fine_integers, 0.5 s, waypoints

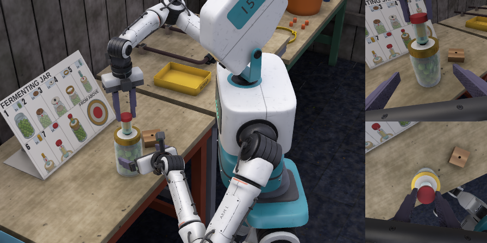R 446 -152 1040, 0 0 -100, -92 -38 0, 42. L 400 -67 935, 43 -78 -46, -88 -48 0, 128. Base. Camera 277 1399 2129, -1 -81 -59, -100 3 -1
44575,-15198,103972,26129,-17416,53,4156,40045,-6650,93546,19815,-11724,12108,12800,0,0,0

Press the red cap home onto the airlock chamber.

44579,-15192,103398,25742,-17981,52,3298,40106,-6697,93478,19948,-11640,12138,12800,-49,-1,0
